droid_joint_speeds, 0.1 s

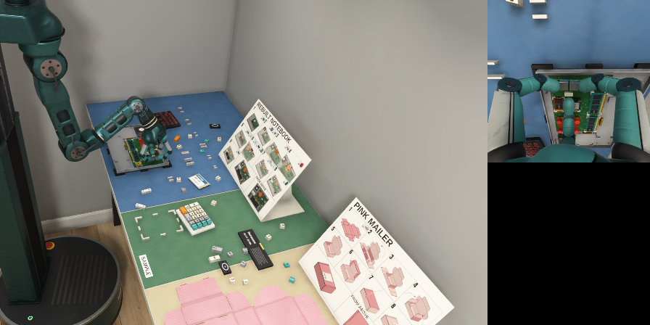R joints -27 3 120 -25 -91 -146, 407 116 38, 0 0 -100, -97 25 0, 29, tips 0 -24 136, 21 12 136, -17 10 134. Torso joints 680. Base. Camera 415 -1297 1139, 20 77 -61, 98 -14 14

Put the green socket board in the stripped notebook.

[-0.01, 0.00, 0.01, -0.01, 0.00, 0.00, 0.90, 0.000, 0.000, 0.000, 0.000, -0.010, 0.000, 0.000, 0.000, 0.000, 0.000, 0.004, 0.000, 0.04]
